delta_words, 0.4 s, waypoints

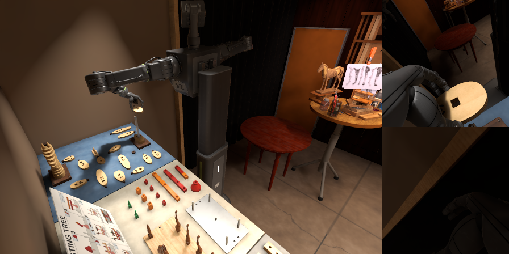R 44 456 1671, 0 100 0, -84 0 55, 65, tips 12 0 104, 20 78 105, 6 78 106, -8 34 56, -18 33 50. L -357 537 1163, 15 97 -19, -77 0 -64, 47, tips 13 -8 105, 20 -68 105, 5 -68 105, -8 -36 47, -18 -35 43. Base. Camera 789, -1 51 86, 100 2 0

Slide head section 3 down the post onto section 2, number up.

R right 0 open 1t500500500m500500500r500500500l500500500 L left 20 down 19 near 18 ccw 2 tipright 1 close 17t503470493i499518497m499513497r500500500l500500501 B500500500
